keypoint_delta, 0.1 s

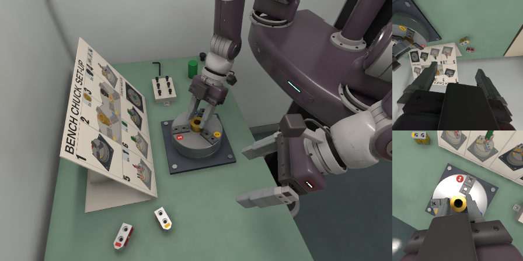R 21 511 461, -29 89 -35, -76 0 65, 40. L 110 377 206, -66 74 11, -22 -6 -97, 94. Base. Camera 624, 3 77 63, 100 -4 0

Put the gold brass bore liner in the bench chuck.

R500506501493500506508499494 L500500501500500499500500499 B500500500
